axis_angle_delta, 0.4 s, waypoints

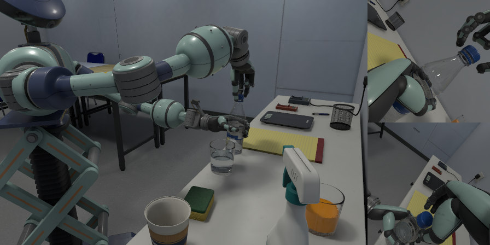R 699 -208 218, 2 0 -100, 73 68 1, 42, tips 15 18 124, 24 75 125, 6 75 125, -10 40 66. L 690 -236 104, 9 -100 -1, -100 -9 3, 20, tips 16 -35 122, 20 -76 124, 4 -64 124, -12 -71 121. Camera 307 -1018 451, 22 91 -35, 97 -24 -2

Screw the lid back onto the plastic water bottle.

right position: 0.0 0.0 -0.3; rotation: -0.01 0.00 1.00 24.3; gripper: 3.8; thumb: 0.0 0.3 0.0; index: -0.1 -0.2 0.0; middle: 0.0 -0.1 0.0; ring: 0.0 0.0 0.0
left position: 0.1 0.0 -0.1; rotation: -0.48 0.87 -0.12 0.1; gripper: 0.5; thumb: 0.0 -1.8 -0.6; index: 0.0 0.7 0.0; middle: 0.0 0.4 -0.1; ring: -0.1 0.2 0.0
